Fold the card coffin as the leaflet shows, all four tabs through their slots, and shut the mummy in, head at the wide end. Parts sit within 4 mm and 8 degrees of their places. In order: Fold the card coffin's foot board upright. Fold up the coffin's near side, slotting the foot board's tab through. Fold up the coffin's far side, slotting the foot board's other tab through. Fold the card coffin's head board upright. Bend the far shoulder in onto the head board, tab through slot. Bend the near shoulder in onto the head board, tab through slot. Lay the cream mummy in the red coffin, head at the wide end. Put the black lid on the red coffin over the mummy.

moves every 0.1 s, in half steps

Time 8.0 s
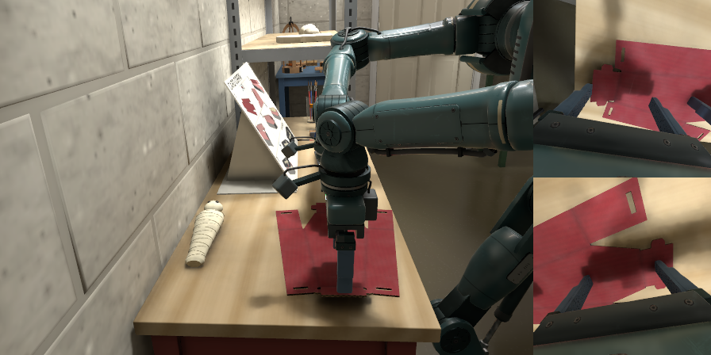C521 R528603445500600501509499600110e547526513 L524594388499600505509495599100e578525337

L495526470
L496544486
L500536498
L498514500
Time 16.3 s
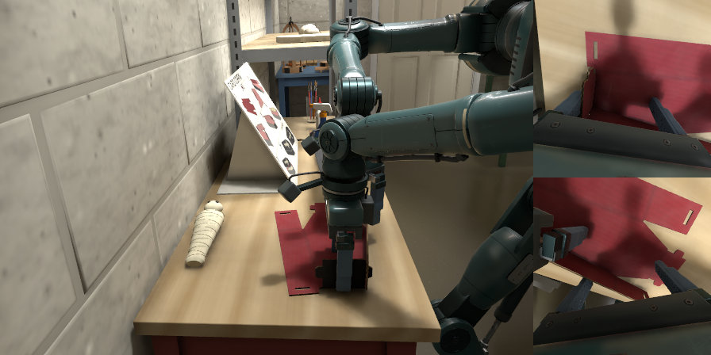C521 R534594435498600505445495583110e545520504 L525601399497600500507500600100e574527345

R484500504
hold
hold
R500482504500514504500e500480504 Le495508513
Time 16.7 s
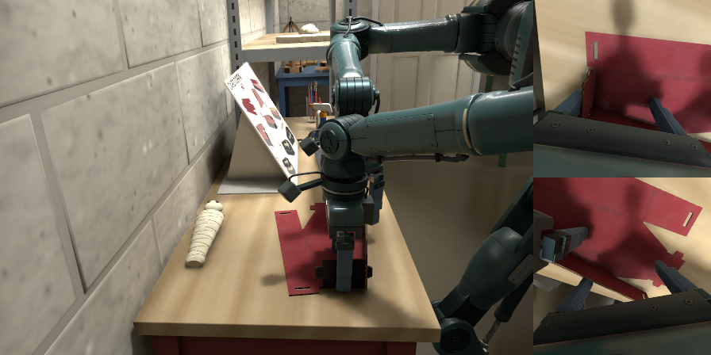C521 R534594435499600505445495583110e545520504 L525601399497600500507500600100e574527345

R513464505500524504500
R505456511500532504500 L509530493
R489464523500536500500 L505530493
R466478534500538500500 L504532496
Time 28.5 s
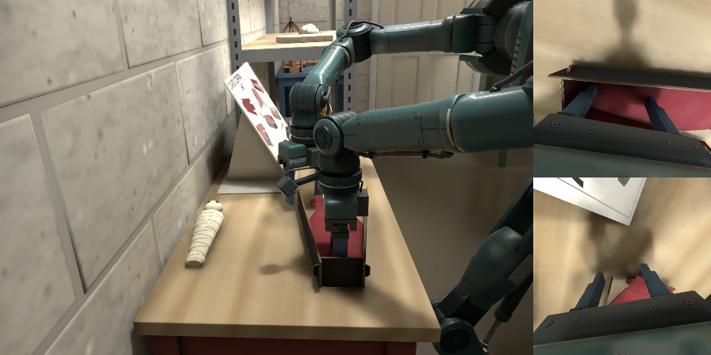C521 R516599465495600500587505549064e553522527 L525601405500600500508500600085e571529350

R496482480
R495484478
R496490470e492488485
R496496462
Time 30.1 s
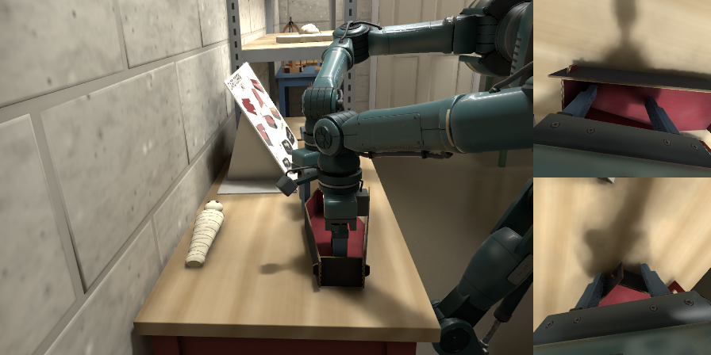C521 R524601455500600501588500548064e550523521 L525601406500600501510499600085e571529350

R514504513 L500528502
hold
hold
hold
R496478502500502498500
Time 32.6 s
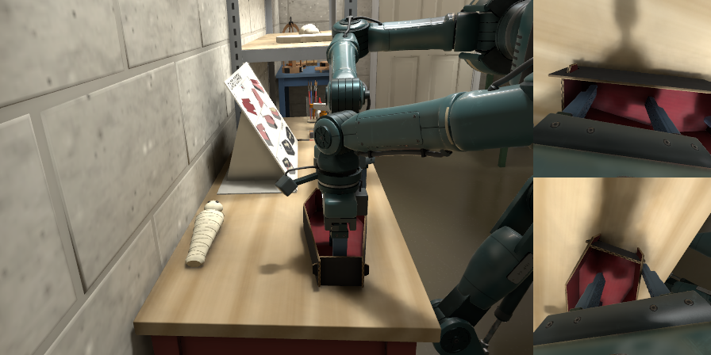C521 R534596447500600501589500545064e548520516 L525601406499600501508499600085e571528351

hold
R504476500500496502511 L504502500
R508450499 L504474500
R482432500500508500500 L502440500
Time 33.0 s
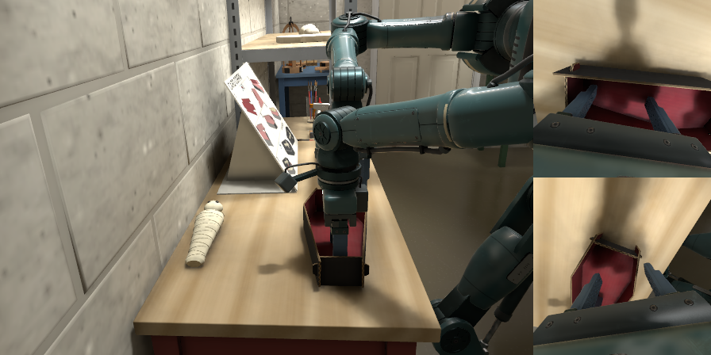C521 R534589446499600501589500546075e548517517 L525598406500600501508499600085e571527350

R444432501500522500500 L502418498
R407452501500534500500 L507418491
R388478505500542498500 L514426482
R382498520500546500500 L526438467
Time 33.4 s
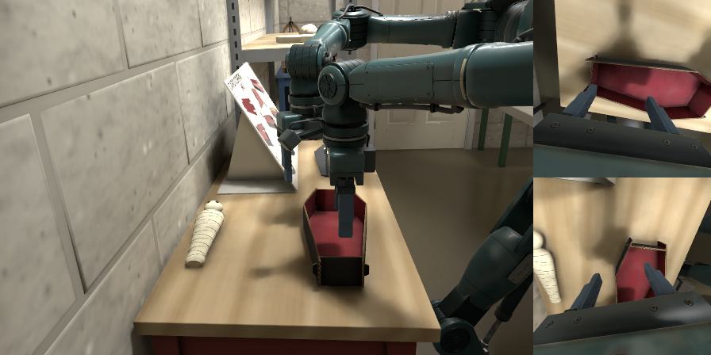C521 R514580448501600501598499521075e547514514 L528581403500600501508499600085e573519346

R381508532498546500500 L539450451
R384514544498546502500 L546456444
R391518551500544502500 L546458444
R411518547500536502500 L546462442
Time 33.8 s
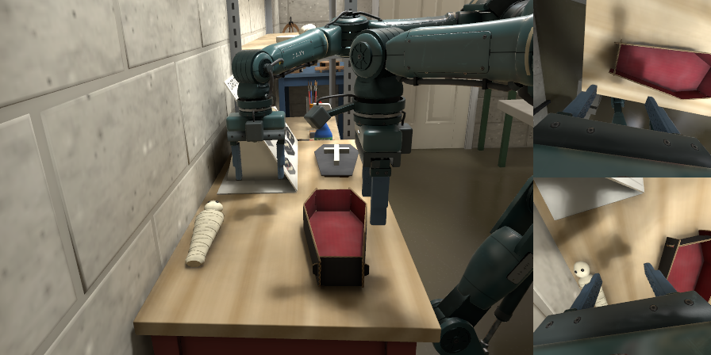C521 R490583457501600500599499488075e546517507 L538571392500600501509499600085e581513333

R434518536500528502500 L546464442
R464510520 L541468451e543480457
R487506510500504502500 L534476462
R498502502 L520488480
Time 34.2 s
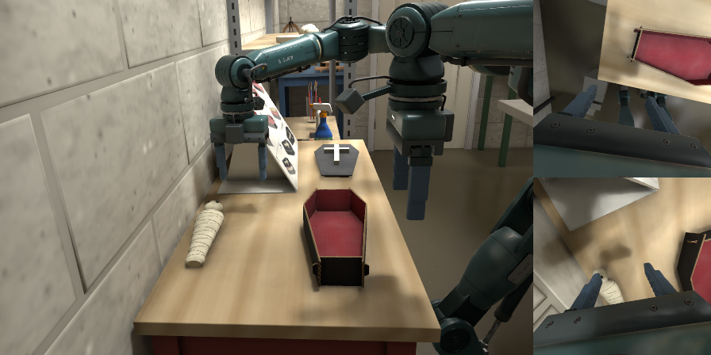C521 R483585461500600500598500479075e545519502 L546565382500600501508499600085e590510323

L505496493
hold
hold
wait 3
R502500500
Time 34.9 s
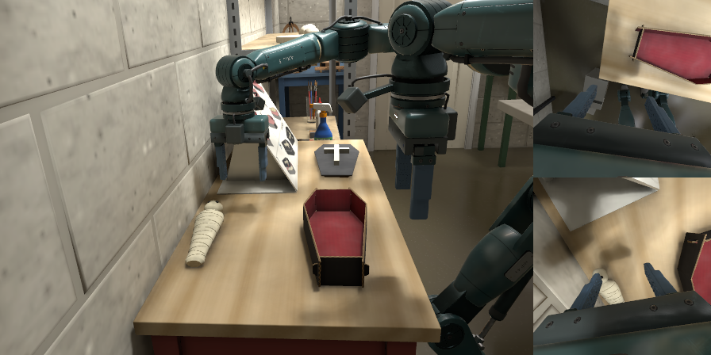C521 R483585461499600500598501479075e545519503 L546565382500600501509499600085e591510322

hold
hold
hold
B501499505
B506498519
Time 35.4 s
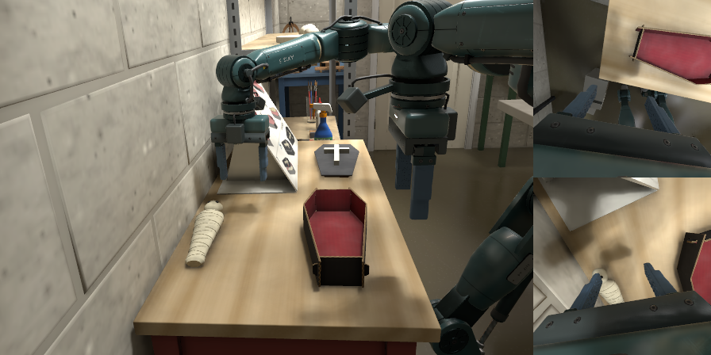C521 R483585461499600500598501479075e545519503 L546565382500600501508499600085e591510322

B512495537
B516494548
B515494548
R500500500 B511496535
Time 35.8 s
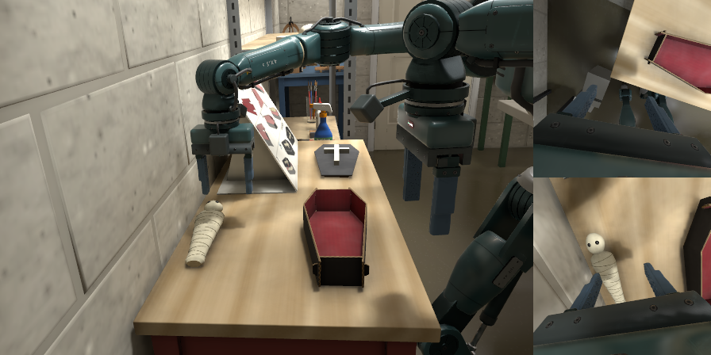C521 R476585441500600500600500492075e531519491 L548565371500600501496499600085e600510318

B505498516
hold
hold
hold
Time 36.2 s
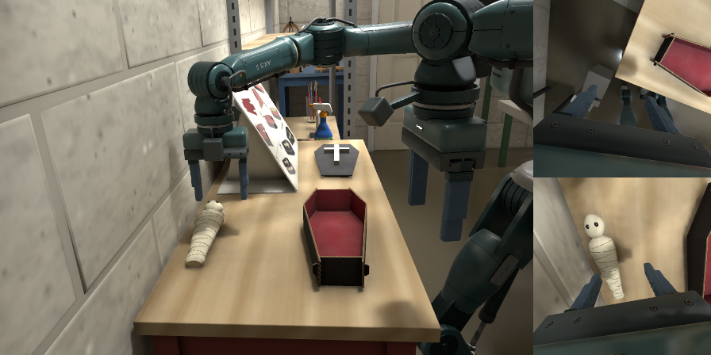C521 R474585437499600500600501494075e528519488 L548565369500600501493499600085e602510317

hold
hold
hold
R482502507500500504500
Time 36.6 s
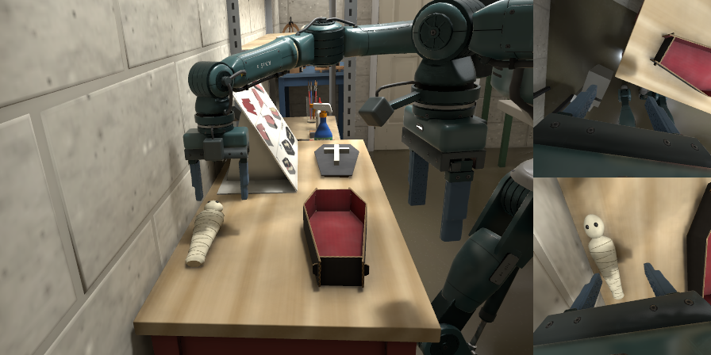C521 R474585437499600500600501495075e529519488 L548565369500600501493499600085e602510317

R465508515502500506500
R463528517502500506500
R471548513502500506500
R484562507
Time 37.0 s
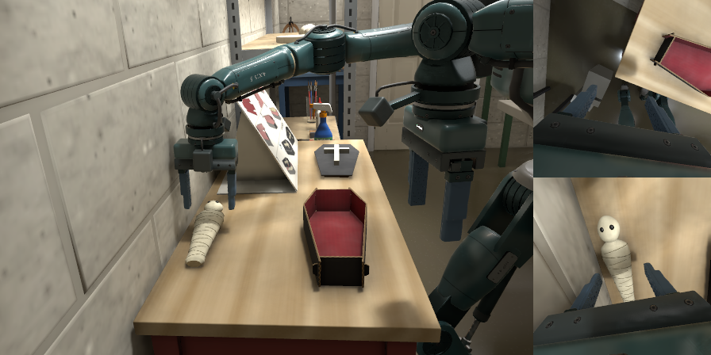C521 R467592440495600502600505495075e529523484 L548565369500600501493499600085e602510317

R494564502
R498552498
R498536498
R500518500
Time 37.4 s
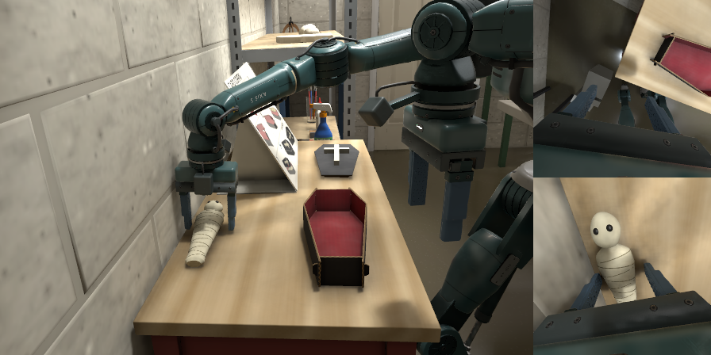C521 R467602440495600502600505495075e530529480 L548565369500600501493499600085e602510317

hold
hold
hold
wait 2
R500500500500500500497
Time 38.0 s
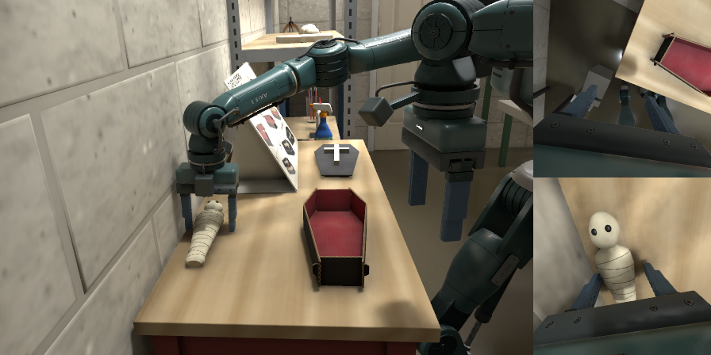C521 R467602440495600502600505495075e530529481 L548565369500600501493499600085e602510317

hold
R500500500500500500497
hold
R500500500500500500497
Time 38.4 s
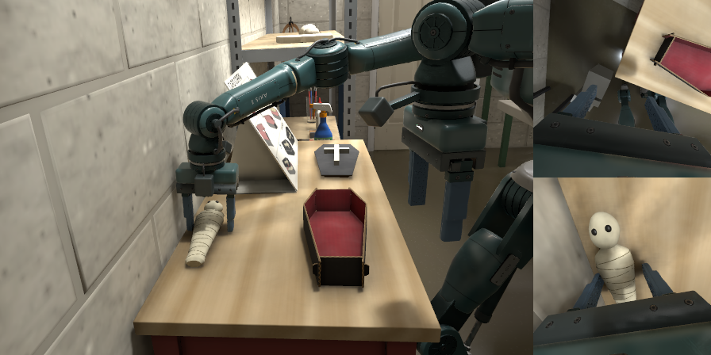C521 R467602440495600502600505495066e530529481 L548565369500600501493499600085e602510317

hold
R500500500500500500497
hold
R500500500500500500497
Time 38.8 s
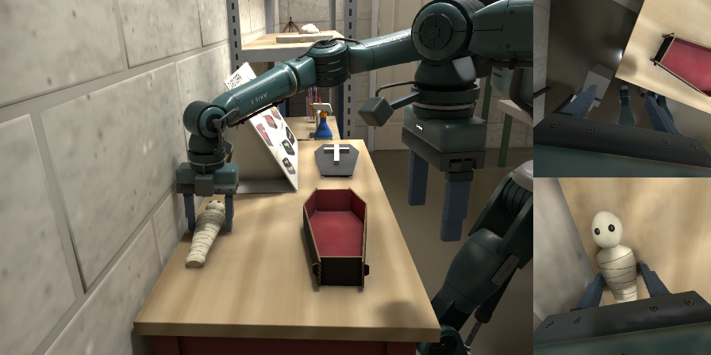C521 R467602440495600502600505495060e530529481 L548565369500600501493499600085e602510317

hold
R500500500500500500497
hold
R500500500500500500497
hold
R500500500500500500497
hold
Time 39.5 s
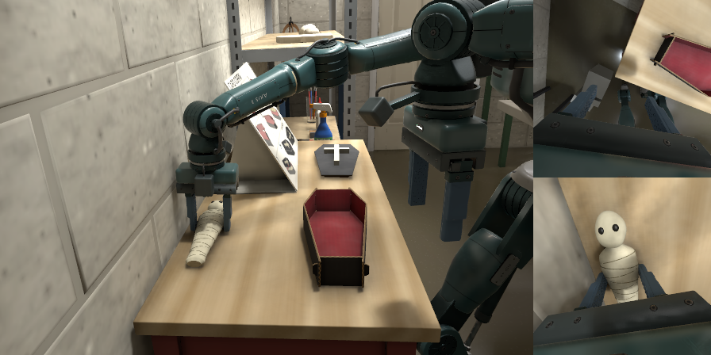C521 R467602440495600502600505495055e530529481 L548565369500600501493499600085e602510317

R504486500500500500497
R514462499500500498500
R530436495500500496497
R550418490498500492500
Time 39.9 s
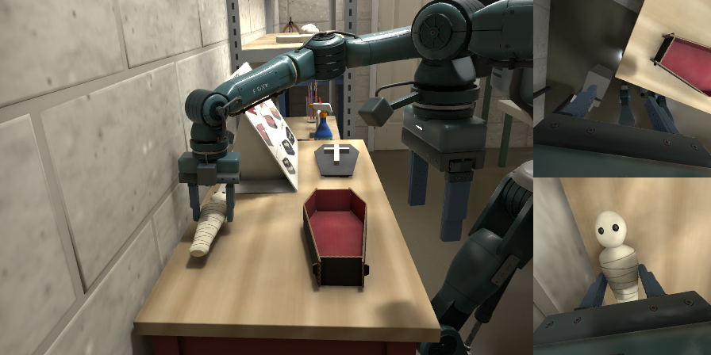C521 R470595439496600502600504495055e529525485 L548565369500600501493499600085e602510317

R571426477498500492500
R588458459500502494500
R600484452500504496500
R606492456
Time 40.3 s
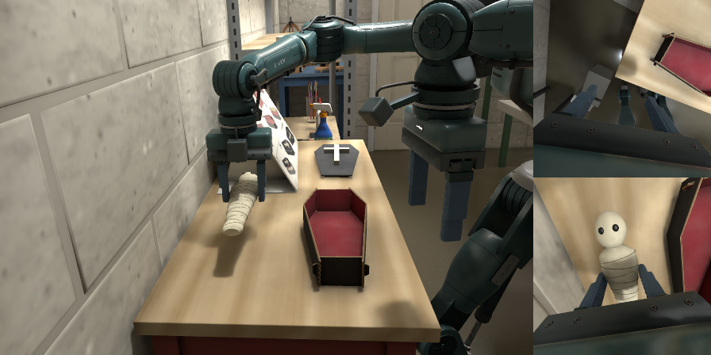C521 R488584432499600501600501493055e529518493 L548565368500600501493499600085e602510317

R609488470500502498500
R613482483500502498500
R614484493500502498500
R614490501500502500500e503484522
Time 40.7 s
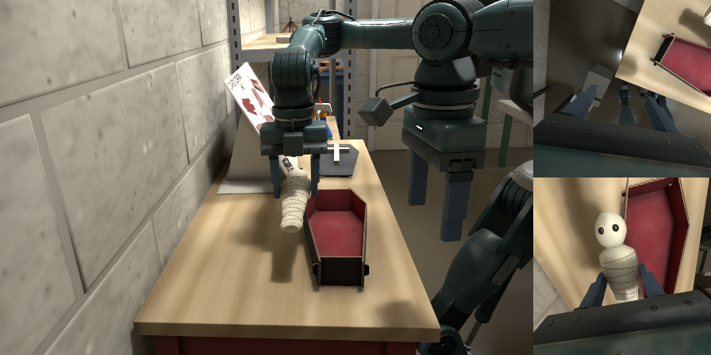C521 R512581427500600500600500492055e529515499 L548565368500600501493499600085e602510317

R596506504500502500500e503488518
R562530502500502498500
R532536501
R512520498
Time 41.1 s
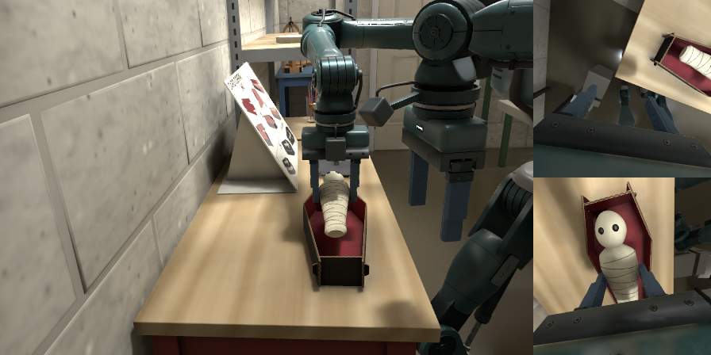C521 R526585428500600500600500491055e529515501 L548565368500600501493499600085e602510317

hold
hold
hold
R500514500500498500500
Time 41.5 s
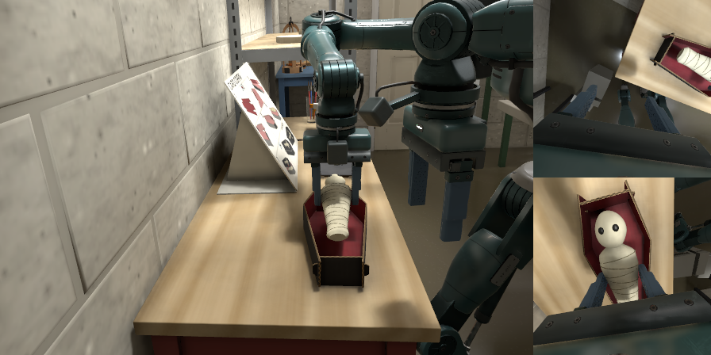C521 R527586428500600500600500491055e529516501 L548565368500600501493499600085e602510317

R500532500
R500546500500498500500
R498550500
R500548500
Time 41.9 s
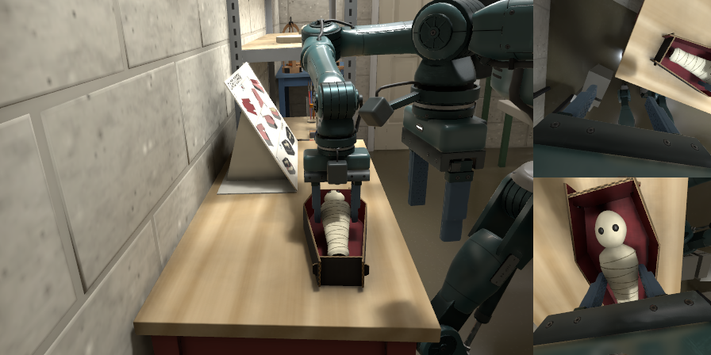C521 R527596428500600500600500492055e529520500 L548565369500600501493499600085e602510317

R500542498
R500532500
R498522500
hold
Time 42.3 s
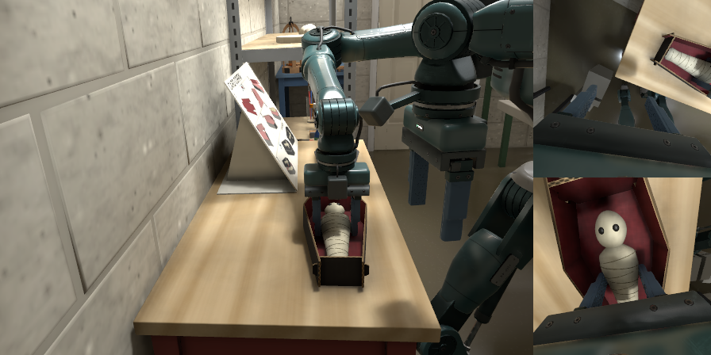C521 R527601428500600500600500492055e529524499 L549565369500600501493499600085e602510317

R500506500500500500497
R500506500500500500497
hold
R500506500500500500497
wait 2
R500500500500500500497
hold
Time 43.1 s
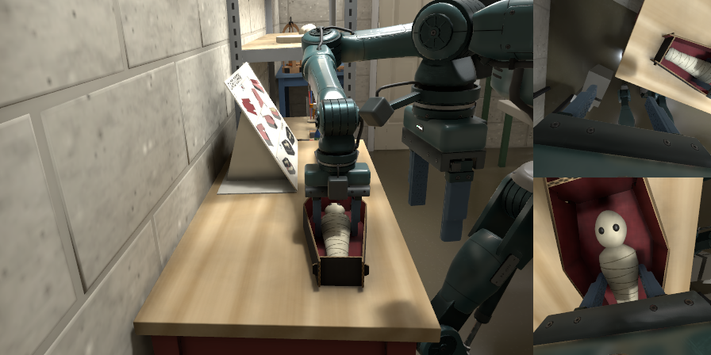C521 R527601427499600501600501492055e529524498 L548565369500600501493499600085e602510317

hold
hold
R500500500500500500512
hold
hold
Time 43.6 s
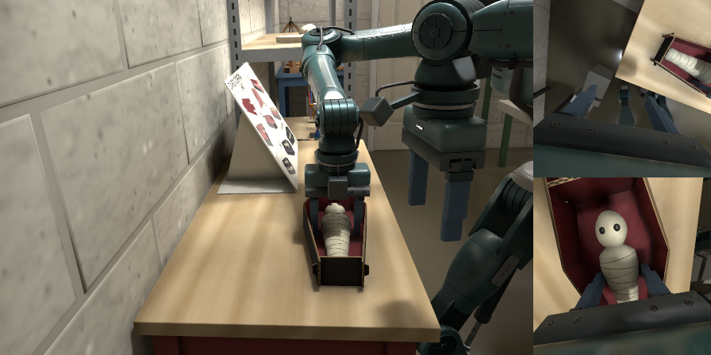C521 R527601428499600501600501492067e529524498 L548565368500600501493499600085e602510317

hold
R500490500
R500466500
R500436502498500500500
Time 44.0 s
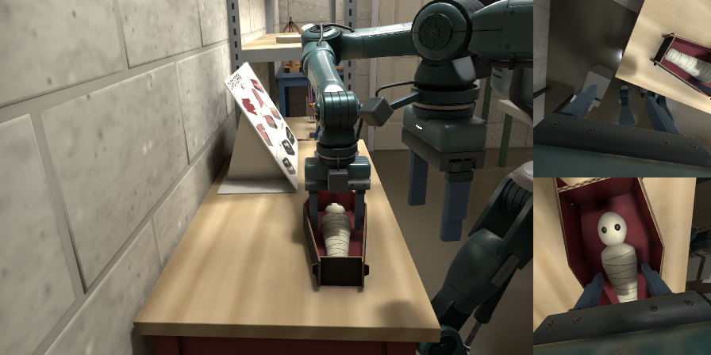C521 R527596427499600500600501492067e529522499 L548565368500600501493499600085e602510317

R502410508
R509410530
R519444571500502498500
R526478605500504498500
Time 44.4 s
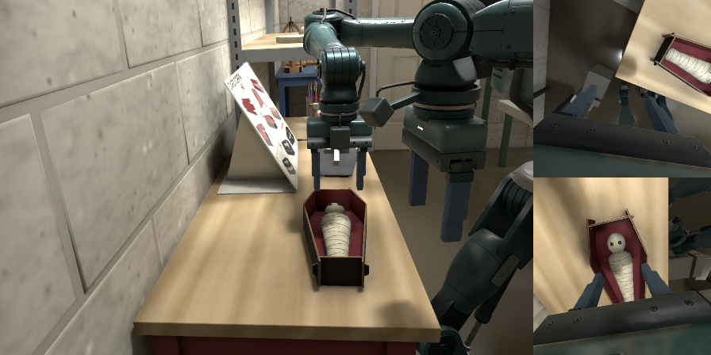C521 R530581438500600499600500491067e531514509 L548565368500600501493499600085e602510317

R527496617
R527500619502502500500e554494612
R525500619502502500500
R521498621500502500500
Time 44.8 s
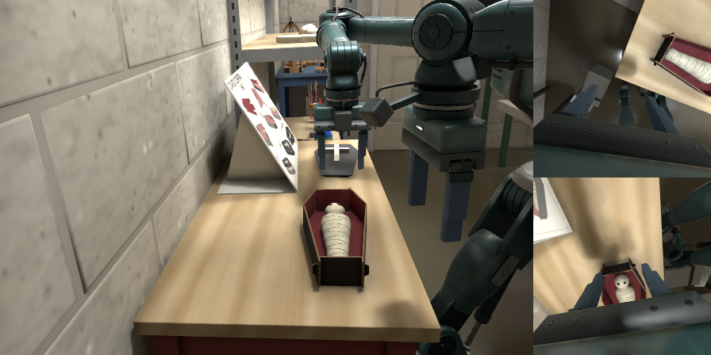C521 R535581463499600499599501489067e542514534 L548565368500600501493499600085e602510317

R517496623500502500500
R515494621
R513490619502502500500
R513490621
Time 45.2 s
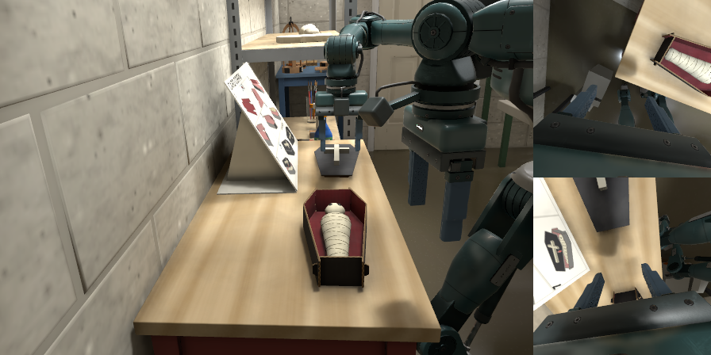C521 R538579489499600499599501488067e565518556 L548565368500600501493499600085e602510317

R513490621500502498500
R511490621500502498500
R511492621500502500500
R511498619e609522516
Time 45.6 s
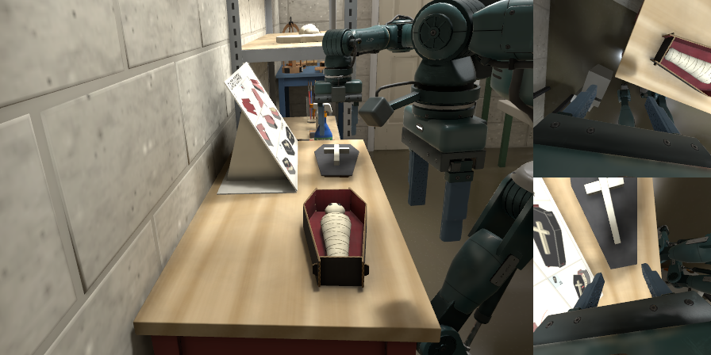C521 R541577515500600498599500487067e593522566 L548565368500600501493499600085e602510317

R511506619502502500500e600524508
R510516606e580520501
R507530578
R502534546500502500500
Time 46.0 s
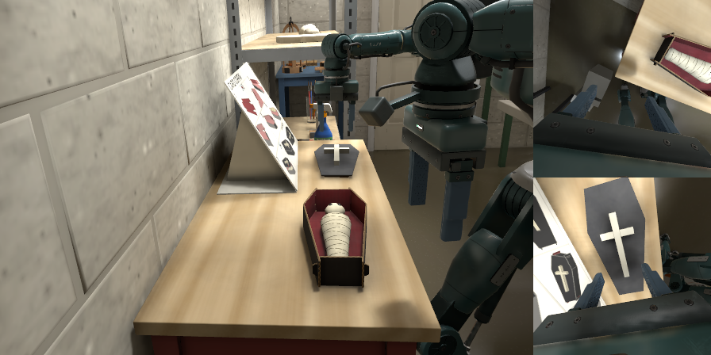C521 R543581534500600499599500486067e610526567 L548565369500600501493499600085e602510317

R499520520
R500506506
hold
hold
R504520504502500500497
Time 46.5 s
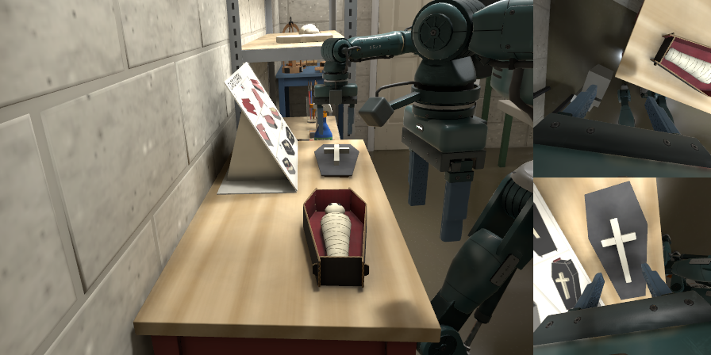C521 R543583536500600499599500485067e612526567 L548565368500600501493499600085e602510317

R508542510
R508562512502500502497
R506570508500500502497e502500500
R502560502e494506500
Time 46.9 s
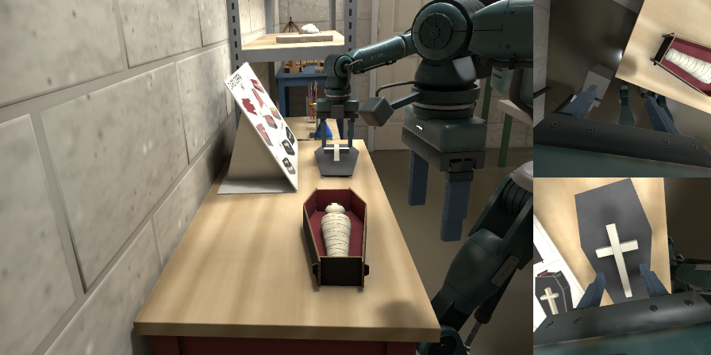C521 R545595538499600500599501485061e613525567 L548565369500600501493499600085e602510317

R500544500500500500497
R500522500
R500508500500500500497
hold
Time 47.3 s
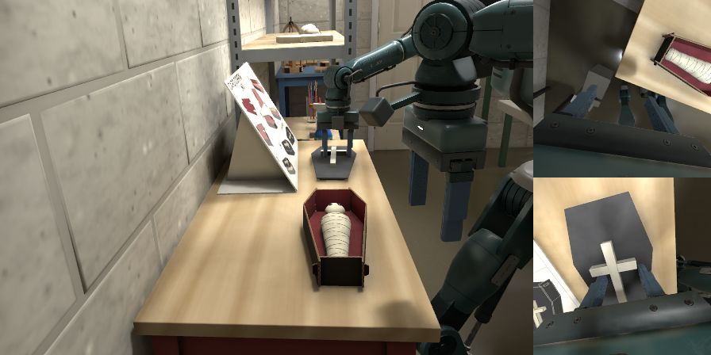C521 R545600538500600500599500485055e611525567 L548565368500600501493499600085e602510317

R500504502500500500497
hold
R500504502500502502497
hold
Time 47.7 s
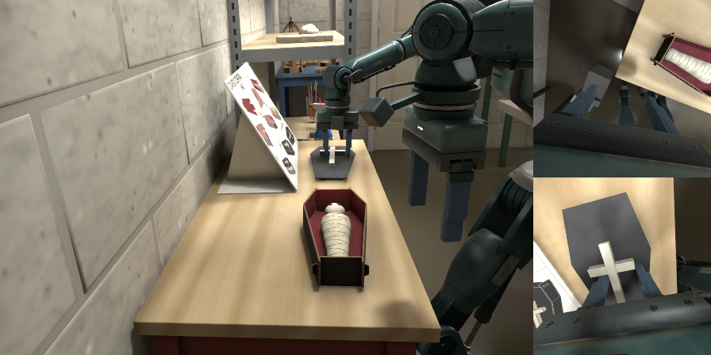C521 R545600538500600500599500485049e611525567 L548565368500600501493499600085e602510317

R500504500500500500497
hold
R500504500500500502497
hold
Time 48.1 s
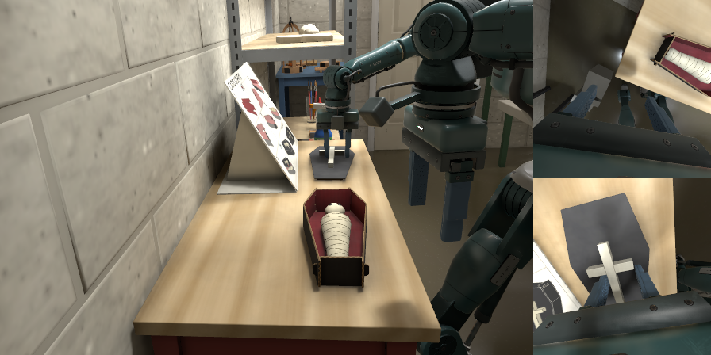C521 R545600538500600500599500485044e611525567 L548565368500600501493499600085e602510317

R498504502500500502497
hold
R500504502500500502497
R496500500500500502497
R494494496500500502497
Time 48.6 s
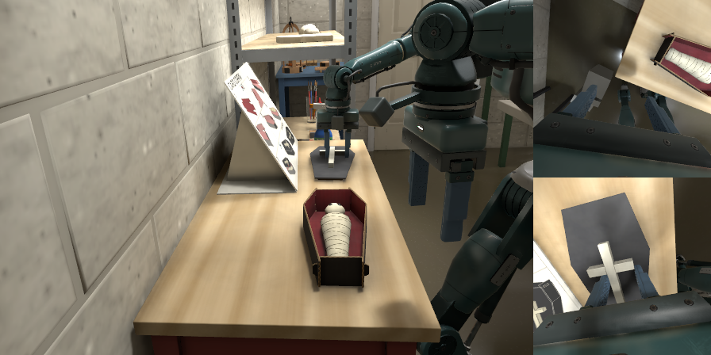C521 R545600538500600500599500485043e611525567 L548565368500600501493499600085e602510317

R487492485500502502497
R481494475500502500497
R481500477500502500497
R487504485500502500497
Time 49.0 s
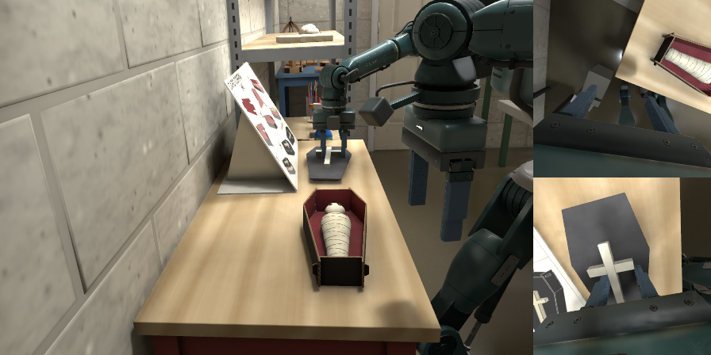C521 R542599534500600500599500484042e606524567 L548565368500600501493499600085e602510317

R494504494500500500497
hold
R500500500498500502497
hold
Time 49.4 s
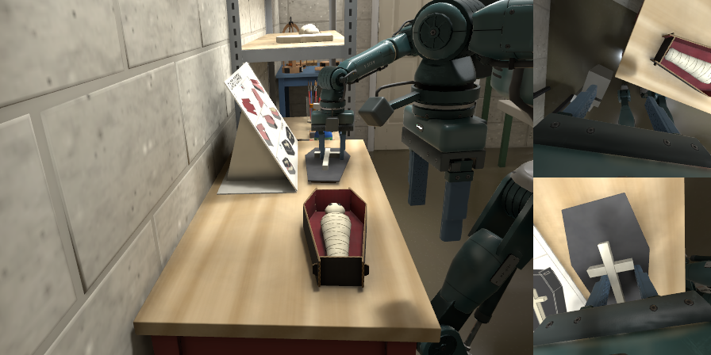C521 R541600533499600500599501483042e605524567 L548565369500600501493499600085e602510317

R500500500500500500510
hold
hold
hold
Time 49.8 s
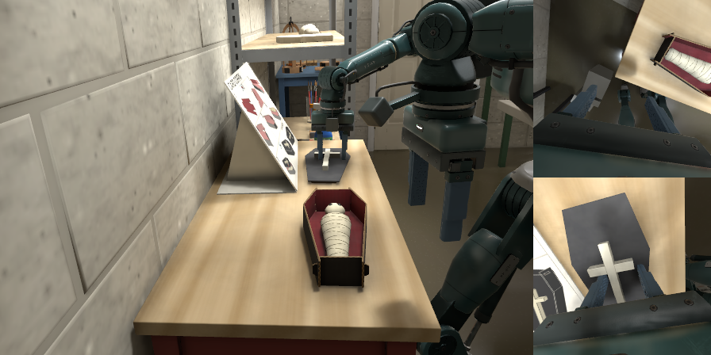C521 R541600533499600500599501483052e605524567 L548565369500600501493499600085e602510317

hold
R498498494
R495496484
R487498479
R481498481500502500500e474502499
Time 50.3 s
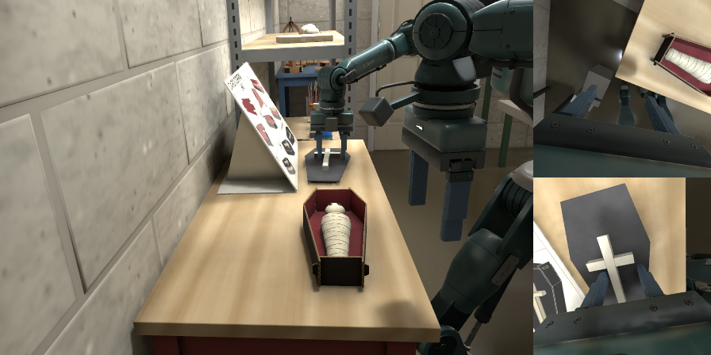C521 R540600531499600500599501483052e602524567 L548565368500600501493499600085e602510317

R482500487e476506497
R486504493
hold
hold
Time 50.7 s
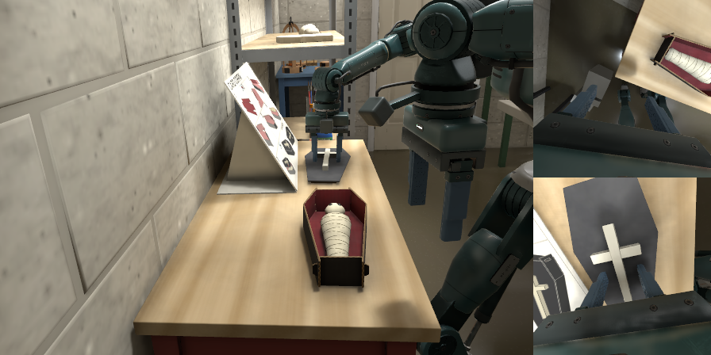C521 R537600529499600500598501483052e598524567 L548565369500600501493499600085e602510317

hold
R500500500500500500495
hold
R500500500500500500495
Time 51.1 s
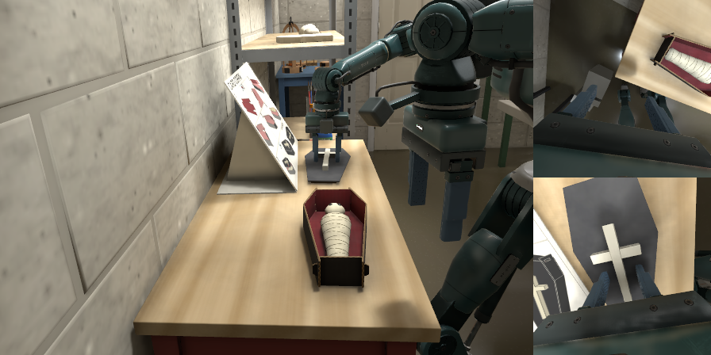C521 R537600529499600500598501482044e598524567 L548565369500600501493499600085e602510317

hold
R500500500500500500495
hold
R500500500500500500495
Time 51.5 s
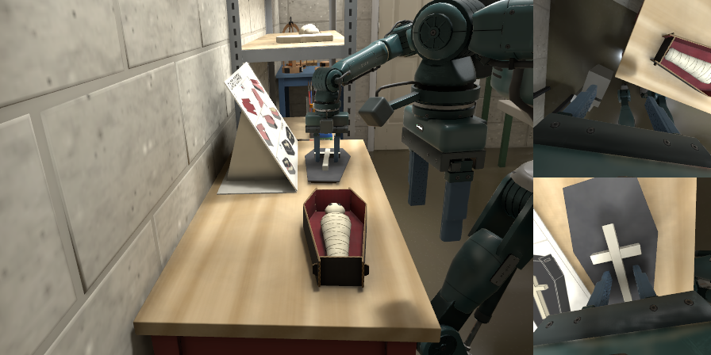C521 R537600529499600500598501482035e598524567 L548565369500600501493499600085e602510317

hold
R500500500500500500495
hold
R500500500500500500495
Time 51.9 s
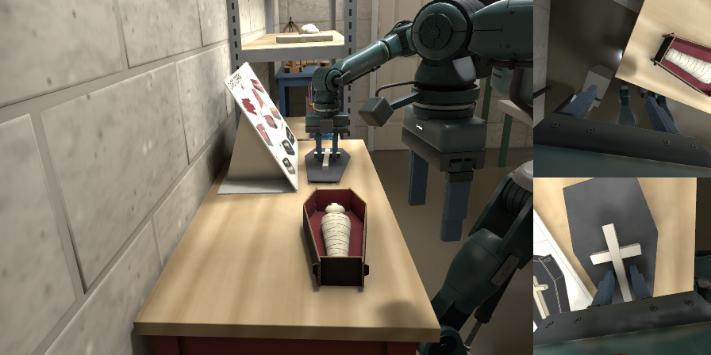C521 R537600529499600500598501482025e598524567 L548565369500600501493499600085e602510317

hold
R500500500500500500495
hold
R500500500500500500495
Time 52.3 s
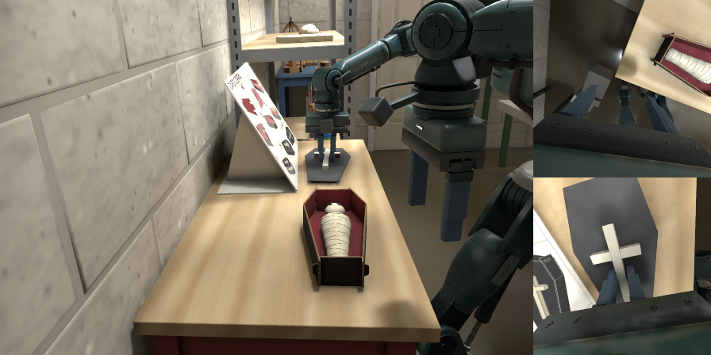C521 R537600529499600500598501482015e598524567 L548565369500600501493499600085e602510317

hold
R500500500500500500496
hold
R500494500500500500496
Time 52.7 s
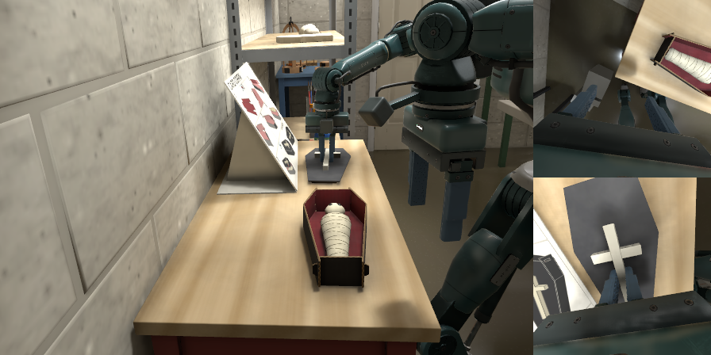C521 R537600529499600500598501482013e598524567 L548565369500600501493499600085e602510317

R500466500
R500438492
R499422468
R498424440
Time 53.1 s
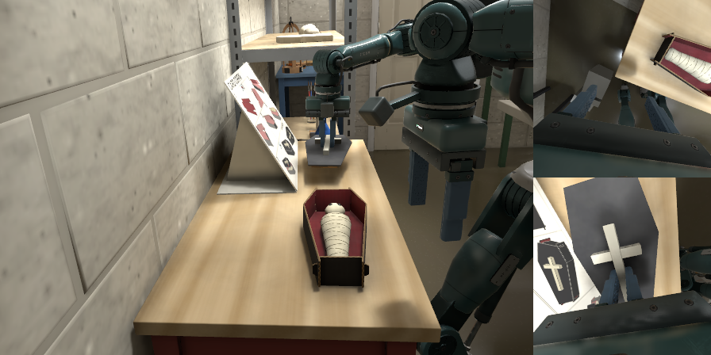C521 R536587524499600500598501482013e599524567 L548565369500600501493499600085e602510317

R496448408500498498500
R495474386
R493490376
R493494376498498500500
